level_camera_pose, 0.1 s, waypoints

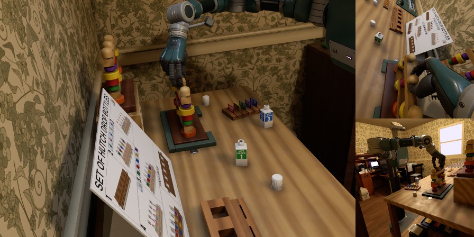R -30 394 1034, 1 100 1, -33 1 -94, 24, tips 14 27 124, 24 66 125, 6 67 124, -10 42 57, -22 42 51. Base. Camera 572, -5 45 89, 100 10 0
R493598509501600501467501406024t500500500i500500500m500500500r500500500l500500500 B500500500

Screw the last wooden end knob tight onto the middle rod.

R493598508501600500410501456010t505517495i498492497m500494497r501500500l500500499 B499499500
